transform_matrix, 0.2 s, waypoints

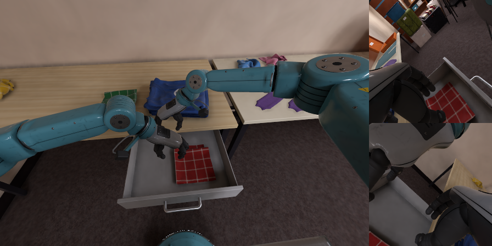R 508 13 903, 0 0 -100, 0 100 0, 42, tips 15 18 124, 21 75 125, 4 76 125. L 392 12 902, -1 0 -100, 0 100 0, 41, tips 15 -19 125, 21 -75 125, 4 -75 125. Base. Head -6 49. Camera 158 -9 1330, 66 -7 -75, -10 -99 0
right matrix: -1.000 0.001 0.004 0.508 0.001 1.000 -0.001 0.013 -0.004 -0.001 -1.000 0.903; gripper: 0.042; thumb: 0.015 0.018 0.124; index: 0.021 0.075 0.125; middle: 0.004 0.076 0.125
left matrix: -1.000 -0.003 -0.005 0.392 -0.003 1.000 -0.001 0.012 0.005 -0.001 -1.000 0.902; gripper: 0.041; thumb: 0.015 -0.019 0.125; index: 0.021 -0.075 0.125; middle: 0.004 -0.075 0.125
base: 0.000 0.000 0.000
head: -0.100 0.849

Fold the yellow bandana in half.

right matrix: -1.000 0.001 0.004 0.508 0.001 1.000 -0.002 0.014 -0.004 -0.002 -1.000 0.903; thumb: 0.015 0.019 0.124
left matrix: -1.000 -0.003 -0.005 0.392 -0.003 1.000 -0.002 0.013 0.005 -0.002 -1.000 0.902; gripper: 0.042; index: 0.021 -0.074 0.125; middle: 0.004 -0.076 0.125
base: 0.000 0.014 0.000
